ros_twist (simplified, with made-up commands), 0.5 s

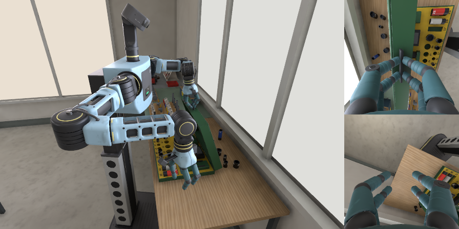R 329 -426 316, 3 -1 -100, -64 77 -2, 43, tips 19 -30 131, 19 29 131, -19 29 131, -19 -30 131. L 349 112 360, 14 4 -99, -95 -29 -15, 0, tips 19 7 131, 19 -8 130, -19 -8 129, -19 7 131. Base. Camera 346 -912 812, -10 89 -45, 99 11 -1

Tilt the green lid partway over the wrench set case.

right_twist: {linear: {x: 0.000, y: 0.000, z: 0.000}, angular: {x: 0.00, y: 0.00, z: 0.00}}
right_gripper: {position: 0.043}
right_thumb: {thumb_x: 0.000, thumb_y: 0.000, thumb_z: 0.000}
right_index: {index_x: 0.000, index_y: 0.000, index_z: 0.000}
right_middle: {middle_x: 0.000, middle_y: 0.000, middle_z: 0.000}
right_ring: {ring_x: 0.000, ring_y: 0.000, ring_z: 0.000}
left_twist: {linear: {x: 0.000, y: 0.000, z: 0.000}, angular: {x: 0.01, y: -0.01, z: 0.00}}
left_gripper: {position: 0.009}
left_thumb: {thumb_x: 0.000, thumb_y: 0.060, thumb_z: 0.029}
left_index: {index_x: 0.000, index_y: -0.075, index_z: 0.042}
left_middle: {middle_x: 0.000, middle_y: -0.073, middle_z: 0.041}
left_ring: {ring_x: 0.000, ring_y: 0.078, ring_z: 0.048}
cmd_vel: {linear: {x: 0.000, y: 0.000}, angular: {z: 0.000}}
